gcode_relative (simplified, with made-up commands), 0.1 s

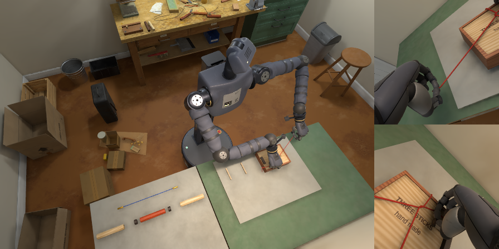R 523 113 902, 0 0 -100, 100 3 0, 0, tips 17 44 107, 19 55 109, 7 44 64, -10 41 57, -22 41 52. L 440 368 913, 0 0 -100, -100 5 0, 0, tips 18 -40 107, 19 -51 108, 7 -45 63, -10 -43 56, -22 -42 51. Base. Camera 647 -580 2170, -44 23 -87, 47 88 0

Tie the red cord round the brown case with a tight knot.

G4 P0
